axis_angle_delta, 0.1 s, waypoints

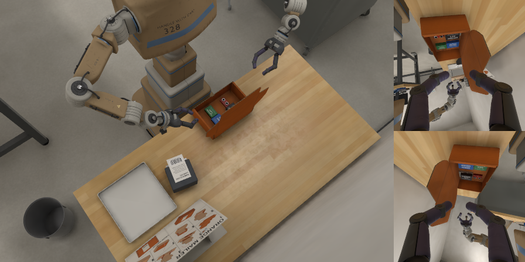R 418 -194 237, 21 78 -59, -97 12 -19, 26, tips 0 -22 146, 0 20 146. L 416 191 237, 22 -78 -59, 97 12 19, 38, tips 0 28 146, 0 -27 146. Base. Camera 864 -560 1613, -26 23 -94, 61 79 3

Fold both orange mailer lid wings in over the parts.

right position: 1.6 -0.2 1.8; rotation: 0.97 -0.25 -0.01 9.0; gripper: 2.9; thumb: 0.0 -0.1 0.0; index: 0.0 0.2 0.1
left position: 1.6 0.2 1.8; rotation: -0.97 -0.24 -0.01 9.3; gripper: 3.2; thumb: 0.0 -0.2 0.0; index: 0.0 0.1 0.0
base: 0.0 0.0 0.0
